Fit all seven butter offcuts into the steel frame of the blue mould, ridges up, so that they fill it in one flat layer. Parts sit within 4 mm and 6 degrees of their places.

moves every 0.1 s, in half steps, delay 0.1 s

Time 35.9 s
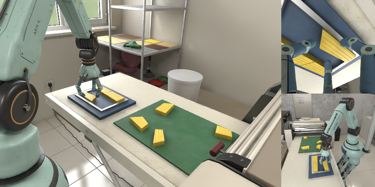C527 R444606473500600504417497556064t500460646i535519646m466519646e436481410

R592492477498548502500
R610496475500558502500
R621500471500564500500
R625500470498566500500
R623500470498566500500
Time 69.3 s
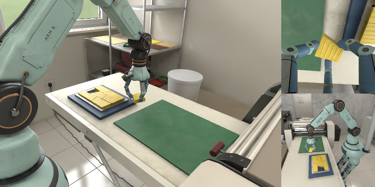C527 R497603462500600500458500591047t500470647i528516646m472516646e457487407

R403500557500416502500
R401500554500416502500
R401500556502414502500
R401500556502414502500i494497498m504496498
R401500556500414500500
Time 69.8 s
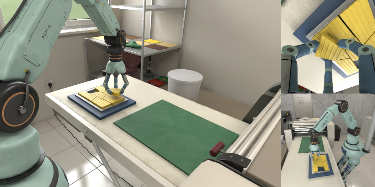C527 R470603477499600499405500532047t500470647i529515646m473517647e446487414

R403502555500416500500
R408504553502422502500
R422506544502434502500
R439506533500446502500
R460506523500462502500
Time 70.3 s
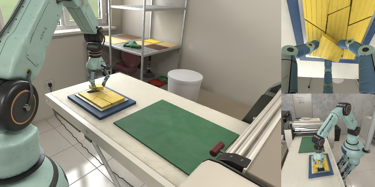C527 R445604491500600499408499460047t500470647i528515646m472516646e436491422

R477504514502480500500
R489502507502490500500
hold
hold
hold
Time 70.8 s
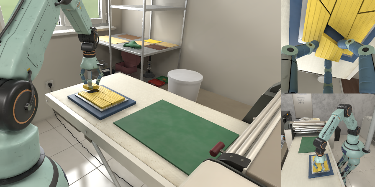C527 R439605495499600499418499442047t500470647i528515646m472516646e433493424

hold
R498504496
R499508492
R501512492
R500514496502502500500
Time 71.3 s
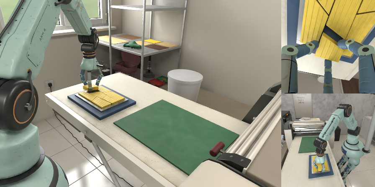C527 R439606494499600499418499442047t500470647i528515646m472516646e433493424

R500512498
R500508500500500500500
R504504496
R509500493
R511500491
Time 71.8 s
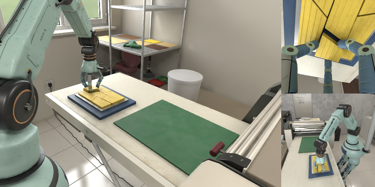C527 R440608493499600500418499443047t500470647i528515646m472516646e434493424

R511500491
hold
hold
R500500498
hold
R500500500t500504499i497498499m504498499
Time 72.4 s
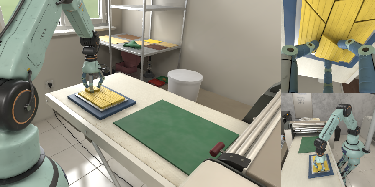C527 R441608491499600500418499443047t500470647i528515646m472516646e435493423

Rt500501500i499499500m501499500
Rt500499500i501501500m499501500
Rt500497500i503502500m497501500
Rt500495500i504503500m496502500
Rt500488500i509505500m491505500
Rt500491500i506504500m494504500
